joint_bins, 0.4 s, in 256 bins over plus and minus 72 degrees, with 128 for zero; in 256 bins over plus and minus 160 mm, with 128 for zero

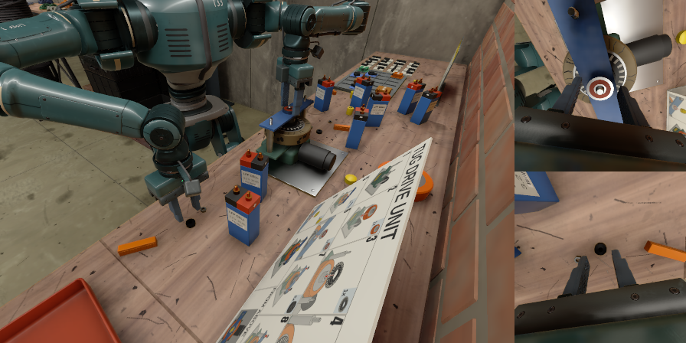R joints 94 50 -113 111 -95 71 -130, 416 -217 910, 0 0 -100, 20 -98 0, 35. L joints 91 49 -86 131 -87 93 159, 331 156 1028, 0 0 -100, 98 -22 0, 56. Torso joints 438. Base. Camera 789 -303 1315, -62 46 -64, 59 80 1

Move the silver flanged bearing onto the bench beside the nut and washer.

128 128 128 128 128 128 128 82 128 128 128 128 127 128 128 129 128 128 128 128
